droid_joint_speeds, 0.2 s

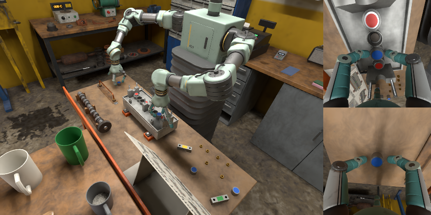R joints 84 71 -124 96 -113 59 -145, 383 -484 29, 0 0 -100, 92 -38 0, 106, tips 0 -35 147, 31 17 147, -98 56 127. L joints 86 24 -109 110 -124 86 -95, 420 77 119, -2 0 -100, -93 -37 2, 97, tips 0 30 145, 24 -15 146, -97 -56 127. Torso joints 494. Base. Camera 885 609 780, -50 -57 -65, -77 63 5

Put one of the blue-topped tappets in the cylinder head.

[0.00, 0.00, 0.00, 0.00, 0.00, 0.00, 0.00, 0.25, 0.000, 0.000, 0.000, 0.000, 0.000, 0.000, 0.000, 0.000, 0.000, 0.00, 0.00, 0.00, 0.00, 0.00, 0.00, 0.00, 0.25, 0.000, 0.027, 0.003, 0.027, -0.015, 0.003, 0.000, 0.000, 0.000, 0.000, 0.000, 0.000, 0.00]
